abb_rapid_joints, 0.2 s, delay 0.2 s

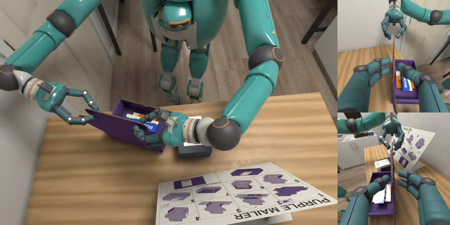R joints 83 43 -28 52 117 -85 23, 634 -101 263, -1 90 -44, 100 0 -1, 16, tips 0 -16 145, 12 17 146, -12 16 146. L joints 84 42 -35 54 122 -79 23, 631 63 265, -1 -91 -42, -100 1 1, 12, tips 0 15 145, 12 -14 146, -12 -15 146. Torso joints 449. Base. Camera 809 241 789, -40 -20 -89, -30 95 -8
T_ROB_R: MoveAbsJ [82.5,42.6,-28.5,51.7,116.8,-85.1,22.6], vmax, fine, tool0;
T_ROB_R: g_MoveTo 15.8;
T_ROB_R: Set_thumb [0.0,-16.4,145.3];
T_ROB_R: Set_index [11.5,16.6,146.2];
T_ROB_R: Set_middle [-11.5,16.4,146.3];
T_ROB_L: MoveAbsJ [84.4,42.1,-35.3,53.8,122.1,-79.3,23.2], vmax, fine, tool0;
T_ROB_L: g_MoveTo 12.5;
T_ROB_L: Set_thumb [0.0,15.2,144.8];
T_ROB_L: Set_index [11.5,-14.3,146.2];
T_ROB_L: Set_middle [-11.5,-14.5,146.1];
Set_torso [449.3];
Set_base [0.0,0.0,0.0];

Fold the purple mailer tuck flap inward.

T_ROB_R: MoveAbsJ [82.2,42.5,-28.3,51.8,116.9,-84.9,22.4], vmax, fine, tool0;
T_ROB_R: g_MoveTo 8.1;
T_ROB_R: Set_thumb [0.0,-10.8,144.0];
T_ROB_R: Set_index [11.5,12.5,145.3];
T_ROB_R: Set_middle [-11.5,12.4,145.4];
T_ROB_L: MoveAbsJ [84.1,42.0,-35.2,53.7,122.2,-79.2,22.9], vmax, fine, tool0;
T_ROB_L: g_MoveTo 8.0;
T_ROB_L: Set_thumb [0.0,11.2,143.8];
T_ROB_L: Set_index [11.5,-10.6,145.3];
T_ROB_L: Set_middle [-11.5,-10.9,145.2];
Set_base [-0.1,-0.1,0.0];
